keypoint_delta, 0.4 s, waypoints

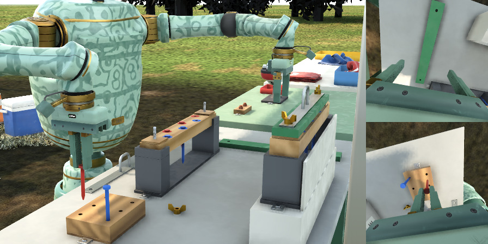R -214 332 972, 1 100 1, -92 0 40, 14. L 316 296 1527, 0 100 -1, -40 -1 -92, 110. Base. Camera 486, 0 24 97, 100 0 0

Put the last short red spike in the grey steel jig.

R569436635484501505510500494 L500500500
